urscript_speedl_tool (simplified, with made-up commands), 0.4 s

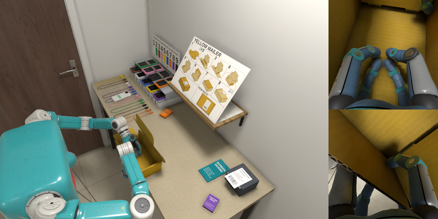R -175 1027 656, 4 100 1, 56 -2 -83, 12, tips 0 -16 120, 16 0 120, 0 9 118, -9 0 118. L -160 1031 796, 51 63 -59, -24 -55 -80, 12, tips 0 15 123, 15 0 123, 0 -11 122, -11 0 121. Base. Camera 1900, 0 65 76, 100 0 0

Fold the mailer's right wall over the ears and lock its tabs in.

right: speedl(in_tool([-0.010, 0.026, 0.008, -0.03, 0.12, -0.66]), a=5)
right: rq_move(155)
right: set_thumb([0.000, -0.020, 0.006])
right: set_index([0.044, 0.000, 0.012])
right: set_middle([0.000, 0.063, 0.010])
right: set_ring([-0.036, 0.000, 0.009])
left: speedl(in_tool([0.000, -0.001, 0.001, 0.00, 0.00, 0.00]), a=5)
left: rq_move(217)
left: set_thumb([0.000, 0.000, 0.000])
left: set_index([0.000, 0.000, 0.000])
left: set_middle([0.000, -0.009, 0.002])
left: set_ring([-0.008, 0.000, 0.002])
set_base([0.000, 0.000, 0.000])
